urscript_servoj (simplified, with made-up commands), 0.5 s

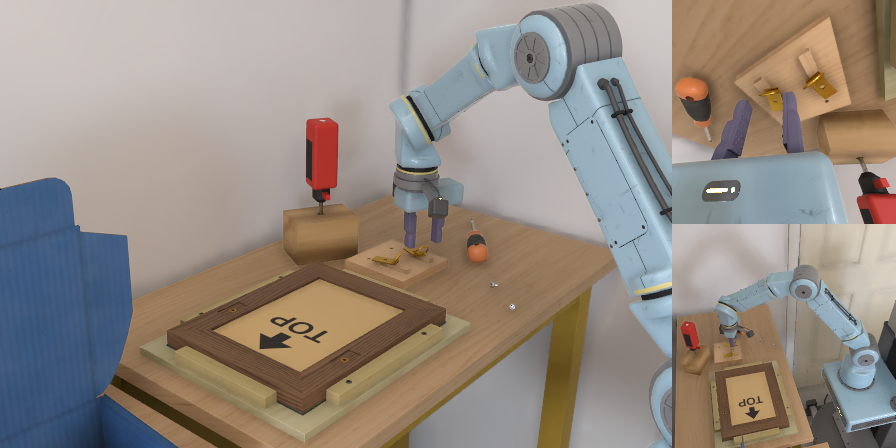R joints 15 34 -8 89 -13 66 -20, 579 -189 43, 0 -1 -100, 37 93 -1, 38. Torso joints 420. Camera -101 826 543, 59 -72 -37, -77 -64 2
servoj([0.2590, 0.5995, -0.1318, 1.5599, -0.2337, 1.1492, -0.3417])
rq_move(120)
set_torso([0.420])

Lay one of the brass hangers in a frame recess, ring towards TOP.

servoj([0.2722, 0.6220, -0.1241, 1.5799, -0.2071, 1.1001, -0.3403])
